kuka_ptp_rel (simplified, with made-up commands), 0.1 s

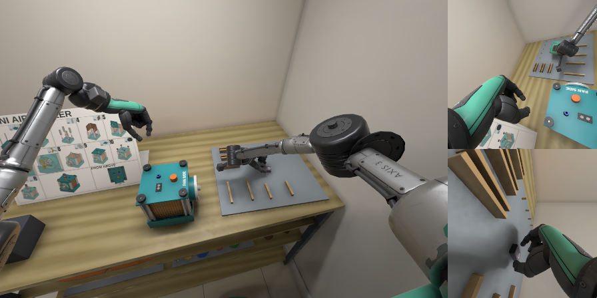R joints 77 21 -122 60 43 -80 71, 552 -314 35, -26 -66 -70, 93 -37 0, 23, tips 15 21 124, 15 73 125, 7 44 74, -10 40 66, -22 39 60. L joints 56 22 -28 73 65 -86 -22, 582 123 262, -13 -11 -98, -65 76 0, 6, tips 15 -32 124, 16 -63 125, 7 -43 74, -9 -40 66, -22 -39 59. Torso joints 365. Base. Head -14 41. Camera 93 -20 609, 71 -18 -68, -23 -97 1

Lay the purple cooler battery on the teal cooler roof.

R: PTP_REL {A1 -0.39, A2 -0.23, A3 0.02, A4 -0.56, A5 -0.10, A6 0.27, A7 0.02}
R: GRIP(23.6)
L: GRIP(6.8)
